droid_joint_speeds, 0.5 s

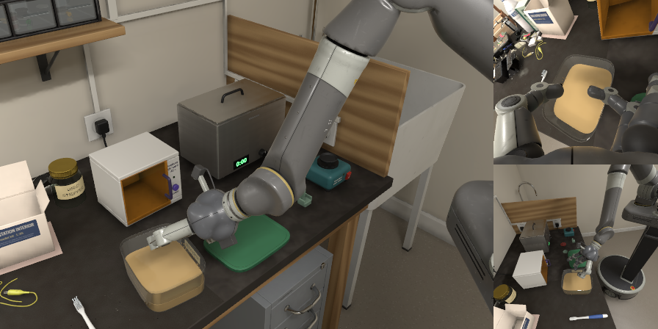R joints -64 51 15 111 19 -38 112, 215 686 103, 17 76 -63, 77 -50 -40, 40, tips 0 -33 158, 30 124 157, 0 30 160, -30 121 160. Torso joints 827. Camera -493 524 753, 84 0 -55, 2 -100 2

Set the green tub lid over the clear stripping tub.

[-0.21, -0.25, -0.44, -0.07, 0.01, 1.16, -0.47, 0.74, 0.000, 0.000, 0.000, 0.000, 0.000, 0.000, 0.000, 0.000, 0.000, 0.000, 0.000, 0.000, -0.001]
